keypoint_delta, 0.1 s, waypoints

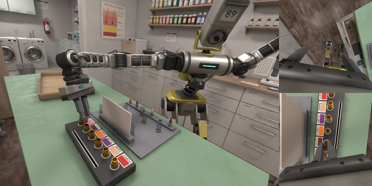R -181 294 468, 30 94 -17, -51 0 -86, 13. L 644 93 588, 0 100 0, -100 0 -6, 110. Base. Camera 398, 3 37 93, 100 -9 0

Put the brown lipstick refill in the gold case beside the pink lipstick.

R500525500493499489506499512 L500500500 B500500500
